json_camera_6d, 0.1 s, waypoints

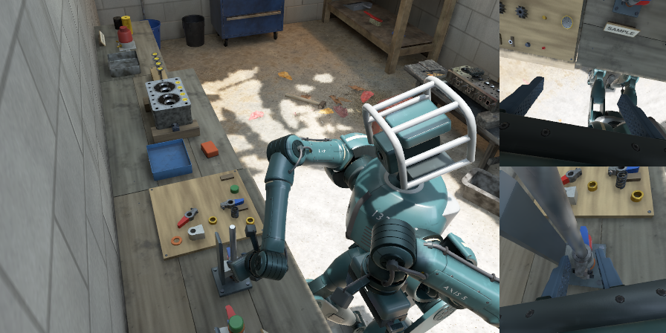R -33 263 1131, -40 16 90, 82 -37 43, 38. L 213 275 738, 0 76 65, -29 -62 73, 110. Base. Camera 1844, 0 -76 -65
{"right": {"position": [-0.033, 0.263, 1.131], "rotation": [-0.404, -0.915, -0.020, 0.824, -0.373, 0.425], "gripper": 0.038}, "left": {"position": [0.213, 0.275, 0.738], "rotation": [-0.957, 0.189, -0.218, -0.289, -0.622, 0.727], "gripper": 0.110}, "base": [0.000, 0.000, 0.000]}

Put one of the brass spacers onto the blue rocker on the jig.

{"right": {"position": [-0.016, 0.253, 1.115], "rotation": [-0.450, -0.892, -0.046, 0.776, -0.416, 0.475], "gripper": 0.049}, "left": {"position": [0.214, 0.274, 0.738], "rotation": [-0.958, 0.188, -0.218, -0.288, -0.623, 0.727], "gripper": 0.110}, "base": [0.000, 0.001, 0.000]}
